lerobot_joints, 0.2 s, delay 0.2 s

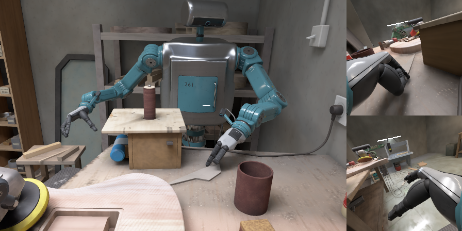R joints -24 36 37 111 69 -31 41, 439 -491 851, 65 52 -56, 66 -74 8, 96, tips 15 -12 123, 21 106 124, 4 106 125. L joints 63 19 -51 70 56 -39 25, 680 33 864, 10 -54 -84, -94 23 -26, 0, tips 21 -44 80, 17 -47 124, 6 -44 74. Torso joints 240. Camera 1365 -36 1247, -95 -7 -32, -8 100 2
{"right_j1.pos": -24.0, "right_j2.pos": 36.2, "right_j3.pos": 37.2, "right_j4.pos": 111.1, "right_j5.pos": 69.0, "right_j6.pos": -31.0, "right_j7.pos": 40.7, "right_grip.pos": 100, "right_thumb_x.pos": 15.0, "right_thumb_y.pos": -12.0, "right_thumb_z.pos": 123.1, "right_index_x.pos": 21.2, "right_index_y.pos": 105.6, "right_index_z.pos": 124.3, "right_middle_x.pos": 4.0, "right_middle_y.pos": 106.3, "right_middle_z.pos": 125.3, "left_j1.pos": 63.1, "left_j2.pos": 19.2, "left_j3.pos": -50.5, "left_j4.pos": 70.3, "left_j5.pos": 56.3, "left_j6.pos": -39.0, "left_j7.pos": 24.8, "left_grip.pos": 0, "left_thumb_x.pos": 20.6, "left_thumb_y.pos": -44.2, "left_thumb_z.pos": 80.3, "left_index_x.pos": 17.3, "left_index_y.pos": -47.1, "left_index_z.pos": 124.3, "left_middle_x.pos": 5.8, "left_middle_y.pos": -43.7, "left_middle_z.pos": 74.5, "t1.pos": 240.3}

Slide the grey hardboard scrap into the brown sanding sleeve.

{"right_j1.pos": -24.0, "right_j2.pos": 36.2, "right_j3.pos": 37.2, "right_j4.pos": 111.1, "right_j5.pos": 69.0, "right_j6.pos": -31.0, "right_j7.pos": 40.7, "right_grip.pos": 100, "right_thumb_x.pos": 15.0, "right_thumb_y.pos": -12.0, "right_thumb_z.pos": 123.1, "right_index_x.pos": 21.2, "right_index_y.pos": 105.6, "right_index_z.pos": 124.3, "right_middle_x.pos": 4.0, "right_middle_y.pos": 106.3, "right_middle_z.pos": 125.3, "left_j1.pos": 64.8, "left_j2.pos": 20.1, "left_j3.pos": -49.4, "left_j4.pos": 64.5, "left_j5.pos": 64.6, "left_j6.pos": -38.4, "left_j7.pos": 15.4, "left_grip.pos": 0, "left_thumb_x.pos": 20.9, "left_thumb_y.pos": -44.3, "left_thumb_z.pos": 80.6, "left_index_x.pos": 17.4, "left_index_y.pos": -48.2, "left_index_z.pos": 125.0, "left_middle_x.pos": 5.8, "left_middle_y.pos": -43.6, "left_middle_z.pos": 74.4, "t1.pos": 240.3}
